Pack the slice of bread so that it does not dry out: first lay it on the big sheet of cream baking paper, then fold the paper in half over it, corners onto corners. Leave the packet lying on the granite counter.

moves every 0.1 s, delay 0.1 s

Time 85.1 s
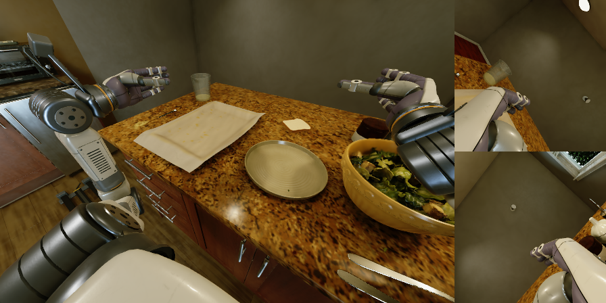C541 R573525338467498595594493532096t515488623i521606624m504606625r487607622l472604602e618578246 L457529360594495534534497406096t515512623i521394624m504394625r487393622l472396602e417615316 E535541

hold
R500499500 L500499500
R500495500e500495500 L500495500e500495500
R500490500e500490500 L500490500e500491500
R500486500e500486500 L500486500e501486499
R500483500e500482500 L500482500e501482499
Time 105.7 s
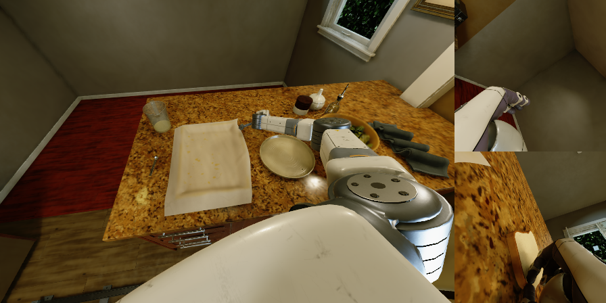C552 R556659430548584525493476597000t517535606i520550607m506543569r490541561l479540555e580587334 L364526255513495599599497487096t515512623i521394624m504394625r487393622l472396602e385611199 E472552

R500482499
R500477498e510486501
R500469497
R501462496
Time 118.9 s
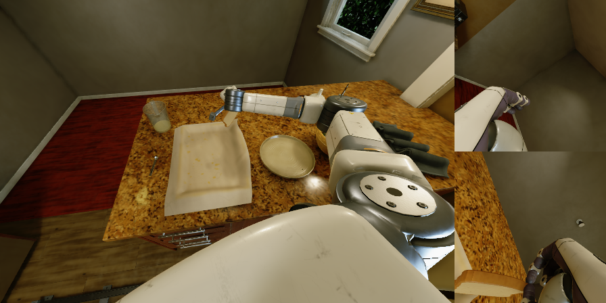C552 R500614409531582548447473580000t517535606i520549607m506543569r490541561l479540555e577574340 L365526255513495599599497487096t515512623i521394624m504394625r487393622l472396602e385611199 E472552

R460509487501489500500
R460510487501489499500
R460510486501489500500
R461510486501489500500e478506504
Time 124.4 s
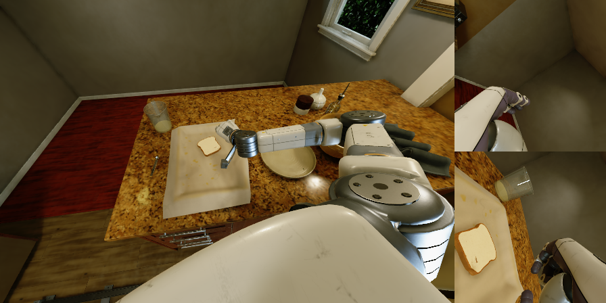C552 R498628372514581558423472558014t518527606i517567608m506543574r490540566l479539559e591578330 L364525255513495599599497487096t515512623i521394624m504394625r487393622l472396602e383611199 E472552

B516545501
B519552501
B521557501
B521560500
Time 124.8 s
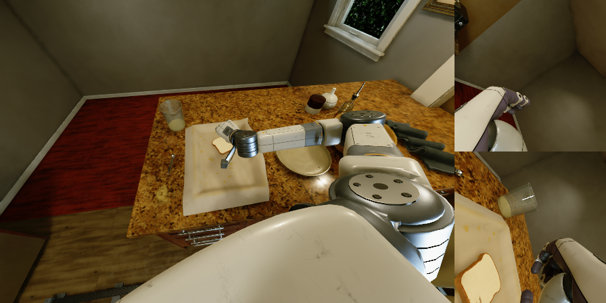C552 R499628372514580558423472558014t518527606i517567608m506543574r490540566l479539559e593578330 L364526255513495599599497487096t515512623i521394624m504394625r487393622l472396602e385611199 E472552

B522560500
B522557500
B519552501
B516545501
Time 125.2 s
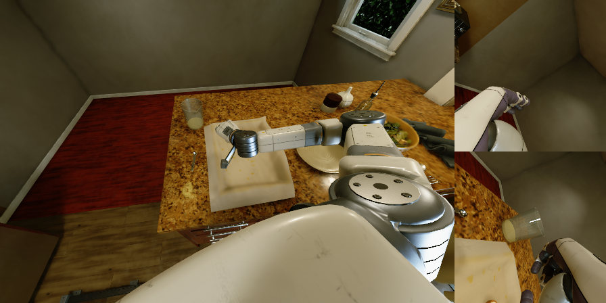C552 R499628371514581558423472558014t518527606i517567608m506543574r490540566l479539559e594578330 L365526255513495599599497487096t515512623i521394624m504394625r487393622l472396602e386611199 E472552

B513536501
B510526500
B506515500
B501504497
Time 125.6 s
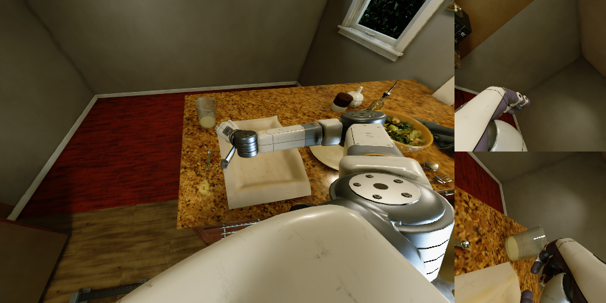C552 R500628372514580558423472558014t518527606i517567608m506543574r490540566l479539559e594578330 L365526255513495599599497487096t515512623i521394624m504394625r487393622l472396602e386611199 E472552

B499499489
B500499476
B500500462
B500500451
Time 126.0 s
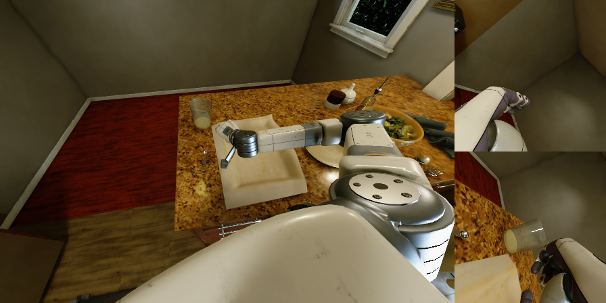C552 R499628372514580558423472558014t518527606i517567608m506543574r490540566l479539559e592578330 L364525255513495599599497487096t515512623i521394624m504394625r487393622l472396602e384611199 E472552

B500501441
B500501433
B501500427
B500500425
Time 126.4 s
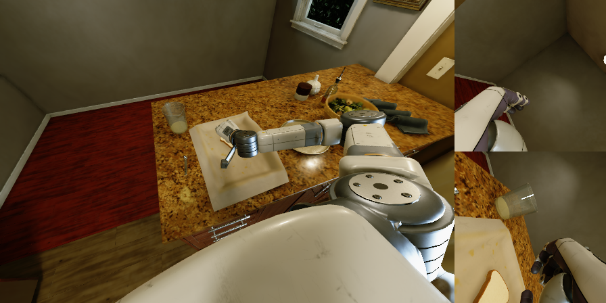C552 R499628372514580558423472558014t518527606i517567608m506543574r490540566l479539559e593578330 L364526255513495599599497487096t515512623i521394624m504394625r487393622l472396602e385611199 E472552

B499500426
B500500429
B501500434
B500500441
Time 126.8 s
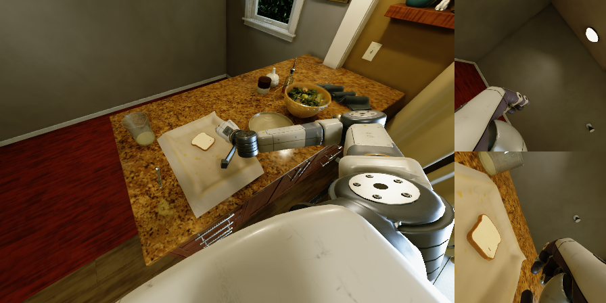C552 R499628372514581558423472558014t518527606i517567608m506543574r490540566l479539559e593578330 L364526255513495599599497487096t515512623i521394624m504394625r487393622l472396602e385611199 E472552

B499500451
B500500462
B501500475
B500500488
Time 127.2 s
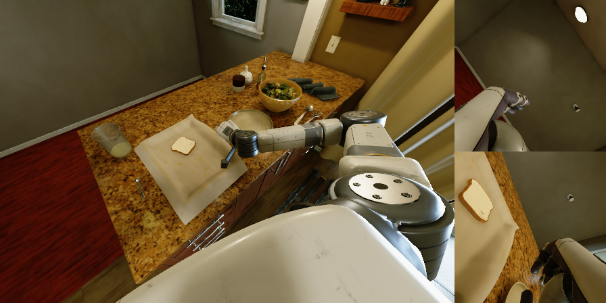C552 R499628372514581558423472558014t518527606i517567608m506543574r490540566l479539559e593578330 L364525255513495599599497487096t515512623i521394624m504394625r487393622l472396602e385611199 E472552

hold
hold
hold
hold
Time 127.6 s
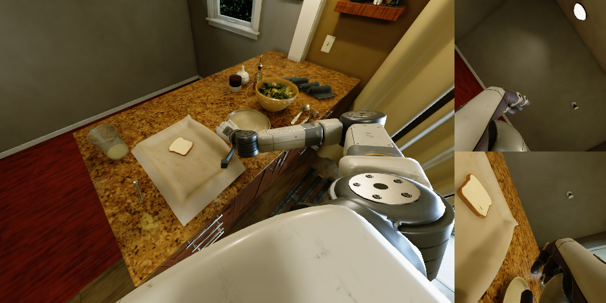C552 R499628372514580558423472558014t518527606i517567608m506543574r490540566l479539559e593578330 L365526255513495599599497487096t515512623i521394624m504394625r487393622l472396602e385611199 E472552

hold
hold
hold
hold
E506500
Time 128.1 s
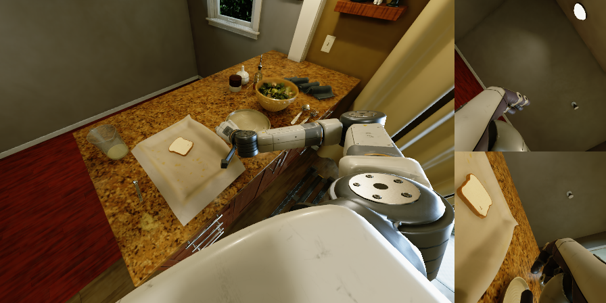C552 R499628372514581558423472558014t518527606i517567608m506543574r490540566l479539559e593578330 L364526255513495599599497487096t515512623i521394624m504394625r487393622l472396602e385611199 E472552

E526501
E552502
E571503
E568504
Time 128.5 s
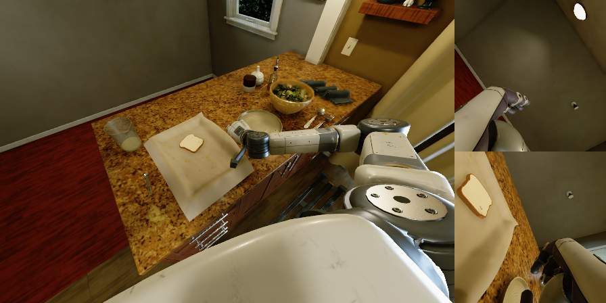C553 R523628370524581554434472570014t518527606i517567608m506543574r490540566l479539559e608578312 L370525278530495595595497470096t515512623i521394624m504394625r487393622l472396602e381611219 E482552

E546503
hold
hold
hold
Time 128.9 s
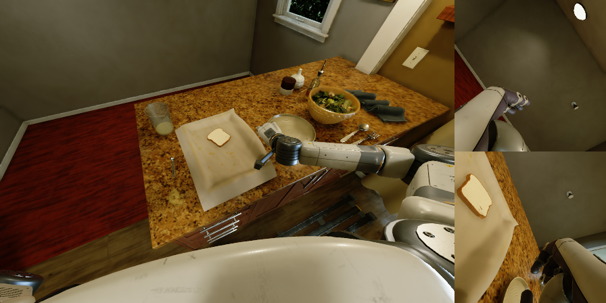C553 R544628364532581550446472579014t518527606i517567608m506543574r490540566l479539559e619578294 L379525297544495590590497456096t515512623i521394624m504394625r487393622l472396602e380611238 E491553

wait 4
Rt500497505i499505507m500500505r500500501
Rt500486514i500517516m499503522r499499515l501498506
Rt501474517i501530516m498525543r498512540l500502528
Rt499468511i503528508m498557543r496544553l496527547
